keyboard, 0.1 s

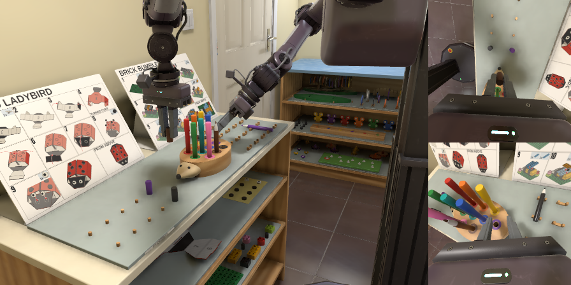R 0 370 1071, -71 70 -8, 4 14 99, 32. L -120 301 850, 0 100 0, -87 0 48, 15. Base. Camera 468, -1 36 93, 100 3 0

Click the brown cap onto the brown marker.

R> a6 f1 w10 e2 l4 L> d8 r4 w10 x15
